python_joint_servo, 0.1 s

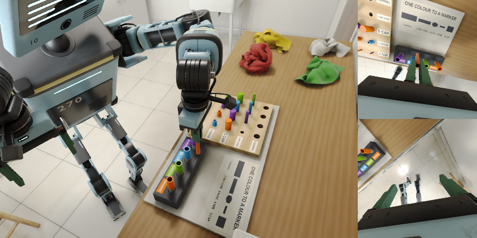R joints 150 42 -89 104 -65 104 -115, 461 -196 290, 0 0 -100, 0 -100 0, 110. L joints 140 26 -97 78 105 -94 76, 587 152 201, 0 1 -100, 41 -91 0, 10. Torso joints 336. Base. Camera 910 -143 702, -58 42 -70, 66 75 -9
right.servo_j([2.617, 0.735, -1.556, 1.816, -1.127, 1.807, -2.005])
right.gripper.move(0.110)
left.servo_j([2.435, 0.458, -1.691, 1.366, 1.833, -1.648, 1.321])
left.gripper.move(0.010)
torso.move(0.336)
base.move(0.000, 0.000, 0.000)

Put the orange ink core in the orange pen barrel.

right.servo_j([2.617, 0.736, -1.556, 1.817, -1.128, 1.806, -2.005])
left.servo_j([2.435, 0.328, -1.673, 1.283, 1.847, -1.654, 1.371])
left.gripper.move(0.000)
